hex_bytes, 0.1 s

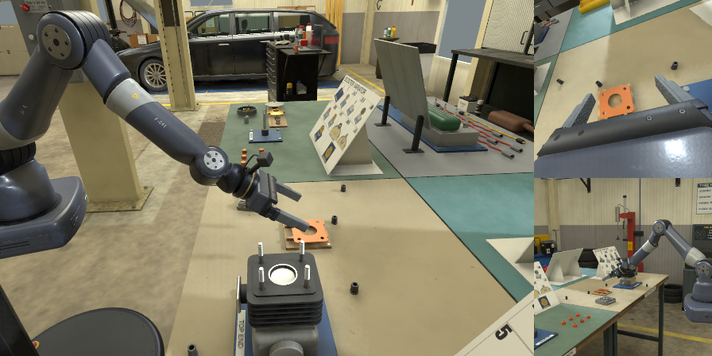R 61 397 613, 85 53 4, 4 1 -100, 110. Base. Camera 505, -1 46 89, 100 3 0

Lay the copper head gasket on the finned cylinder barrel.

79075D86F80381F807000800800800
